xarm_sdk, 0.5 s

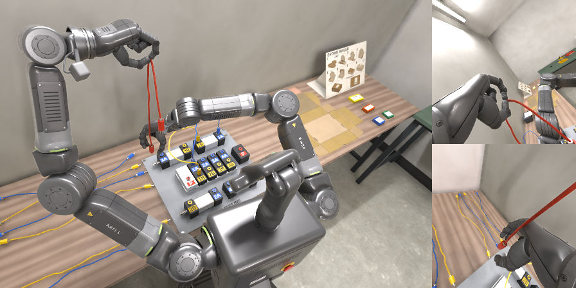R 422 209 1136, -14 20 -97, 78 63 1, 41, tips 15 19 124, 24 75 125, 6 75 125, -10 40 66, -21 39 59. L 390 186 1509, 15 -64 -75, -18 73 -66, 0, tips 20 -39 107, 23 -52 108, 7 -45 63, -10 -43 56, -22 -42 51. Base. Camera -171 291 1863, 56 -32 -76, -39 -92 10
right.set_servo_cartesian([422.1, 208.7, 1136.3, 179.1, -13.8, 128.9])
right.set_gripper_position(367)
right.move_thumb(14.8, 18.8, 124.1)
right.move_index(23.7, 75.4, 125.3)
right.move_middle(6.4, 75.1, 124.9)
right.move_ring(-9.5, 40.3, 65.7)
right.move_little(-21.4, 38.6, 59.3)
left.set_servo_cartesian([390.3, 185.8, 1508.6, -138.8, -0.4, -166.2])
left.set_gripper_position(0)
left.move_thumb(19.7, -38.5, 107.4)
left.move_index(23.3, -52.1, 108.1)
left.move_middle(6.8, -44.8, 63.0)
left.move_ring(-9.8, -42.6, 55.7)
left.move_little(-21.9, -41.8, 50.9)
base.move(0.0, 0.0, 0.0)

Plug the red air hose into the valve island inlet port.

right.set_servo_cartesian([422.3, 208.6, 1136.5, 179.2, -13.8, 128.9])
right.set_gripper_position(368)
right.move_thumb(14.9, 18.5, 124.2)
right.move_index(23.7, 75.5, 125.3)
right.move_middle(6.3, 75.1, 124.9)
right.move_ring(-9.6, 40.0, 65.8)
right.move_little(-21.0, 38.7, 58.7)
left.set_servo_cartesian([390.4, 185.6, 1508.7, -138.8, -0.4, -166.2])
left.move_thumb(18.3, -48.0, 102.2)
left.move_index(20.4, -45.2, 103.3)
left.move_middle(6.8, -44.1, 63.6)
left.move_ring(-10.2, -42.0, 56.1)
left.move_little(-21.6, -41.8, 51.0)
base.move(0.1, 0.2, 0.0)
